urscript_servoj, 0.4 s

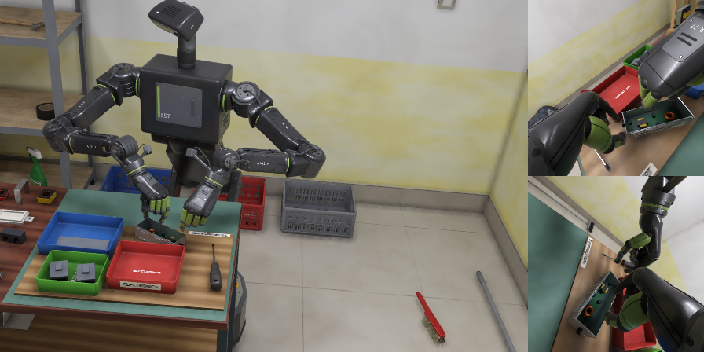R joints 72 20 -72 95 71 -62 -12, 489 61 94, 20 0 -98, 17 98 4, 23, tips 15 20 124, 15 73 126, 7 44 74, -10 40 66, -21 39 60. L joints 58 55 -56 115 59 -65 51, 497 166 98, -2 -28 -96, -99 16 -2, 13, tips 15 -27 124, 15 -67 126, 7 -43 74, -10 -40 66, -21 -39 59. Torso joints 409. Base. Camera 1926 640 1165, -85 -15 -51, -22 97 7
servoj([1.2633, 0.3526, -1.2643, 1.6649, 1.2330, -1.0799, -0.2126]) # right
rq_move(194) # right
set_thumb([0.015, 0.020, 0.124]) # right
set_index([0.015, 0.073, 0.126]) # right
set_middle([0.007, 0.044, 0.074]) # right
set_ring([-0.010, 0.040, 0.066]) # right
set_little([-0.021, 0.039, 0.060]) # right
servoj([1.0090, 0.9559, -0.9861, 2.0093, 1.0236, -1.1426, 0.8928]) # left
rq_move(220) # left
set_thumb([0.015, -0.027, 0.124]) # left
set_index([0.015, -0.067, 0.126]) # left
set_middle([0.007, -0.043, 0.074]) # left
set_ring([-0.010, -0.040, 0.066]) # left
set_little([-0.021, -0.039, 0.059]) # left
set_torso([0.409])
set_base([0.000, 0.000, 0.0000])

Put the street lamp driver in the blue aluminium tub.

servoj([1.2537, 0.2335, -1.3021, 1.5987, 1.0936, -1.0710, -0.0629]) # right
set_thumb([0.016, 0.021, 0.124]) # right
set_index([0.015, 0.073, 0.125]) # right
set_middle([0.006, 0.044, 0.074]) # right
servoj([0.9341, 1.0108, -0.9002, 1.8251, 1.4198, -0.9416, 0.5931]) # left
rq_move(219) # left
set_thumb([0.014, -0.028, 0.124]) # left
set_middle([0.007, -0.044, 0.073]) # left
set_base([0.000, 0.000, 0.0003])
